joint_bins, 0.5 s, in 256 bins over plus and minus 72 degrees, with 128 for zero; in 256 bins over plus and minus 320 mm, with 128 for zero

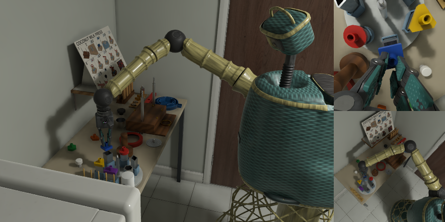R joints 117 21 51 88 119 64 -58, 825 -49 154, 1 1 -100, 94 34 1, 15. Torso joints 580. Camera 426 1236 1005, 7 -88 -46, -100 -9 2

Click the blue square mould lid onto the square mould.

127 127 128 129 127 127 130 19 128
